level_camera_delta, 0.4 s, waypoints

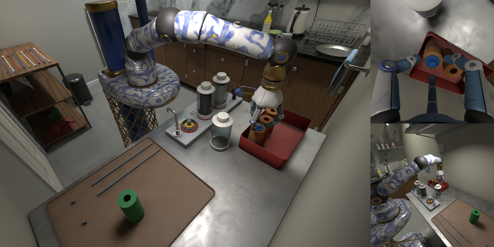R 251 441 484, 1 100 0, 72 -1 70, 53, tips 0 -34 146, 30 17 146, -29 17 146. Base. Camera 582, -3 67 74, 100 4 0

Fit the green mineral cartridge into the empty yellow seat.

R466450480500500500512t500494501i505503501m494504501 B500500500
